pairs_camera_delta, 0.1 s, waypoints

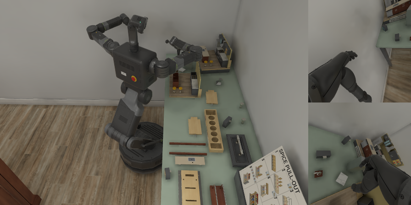R 258 -422 2110, 15 78 61, 69 -52 50, 41, tips 15 8 124, 15 85 125, 6 43 74, -10 40 66, -22 40 59. L -168 -643 2193, 4 72 69, -74 49 -47, 96, tips 15 26 115, 21 -119 116, 4 -120 117, -12 -119 114, -29 -116 93. Base. Camera 2124, -3 -72 -69

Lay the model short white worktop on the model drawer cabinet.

R: position x=-1 y=+24 z=+25 rotation rx=-14.8 ry=+10.6 rz=-10.8 grip=-1 thumb thumb_x=+0 thumb_y=+0 thumb_z=+0 index index_x=+0 index_y=+0 index_z=+0 middle middle_x=+0 middle_y=+0 middle_z=-1 ring ring_x=+0 ring_y=+0 ring_z=+0 little little_x=+1 little_y=-1 little_z=+1 | L: position x=+0 y=+0 z=+0 rotation rx=+0.0 ry=+0.0 rz=+0.0 thumb thumb_x=+0 thumb_y=+0 thumb_z=+0 index index_x=+0 index_y=+0 index_z=-1 little little_x=+0 little_y=+0 little_z=+0 | base forward=+0 left=+0 turn_left=+0.0
